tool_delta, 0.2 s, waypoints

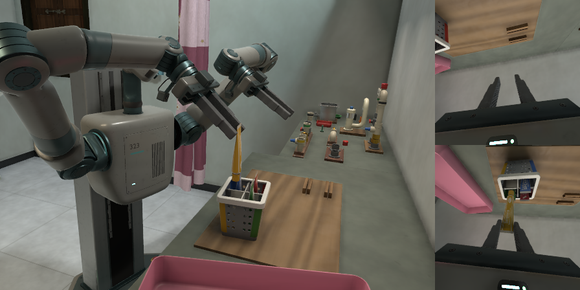R 50 206 773, 69 64 -34, 47 -4 88, 34. L 227 212 1025, 75 55 -37, 44 1 90, 42. Base. Camera 486, 1 30 95, 100 -4 0

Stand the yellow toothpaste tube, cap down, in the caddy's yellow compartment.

R514498508499498495496 L500500500500500500500
